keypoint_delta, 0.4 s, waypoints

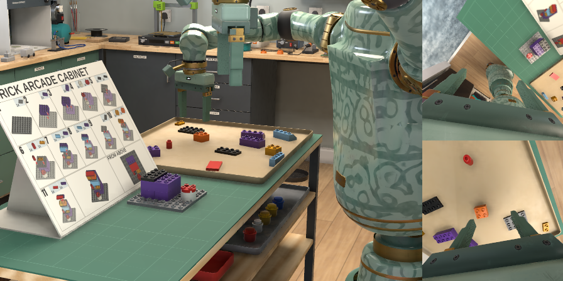R -42 427 1929, 1 100 0, -75 1 66, 78. L 33 193 1211, 0 100 0, -15 0 99, 110. Base. Camera 499, 0 25 97, 100 -1 0

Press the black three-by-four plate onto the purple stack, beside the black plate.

R493519582510500518487498486 L500500500 B500500500
